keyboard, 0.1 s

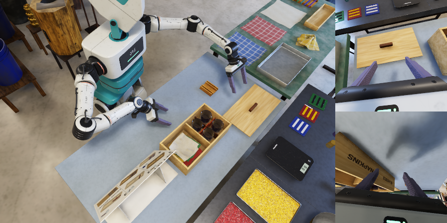R 38 1126 688, 66 73 14, -19 -2 98, 90. L 497 1079 894, 38 83 -41, -74 1 -68, 104. Base. Camera 1211, 3 84 54, 100 -4 0

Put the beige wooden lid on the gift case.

R> f1 w1 q1 l1 L> d2 f1 k1 q1
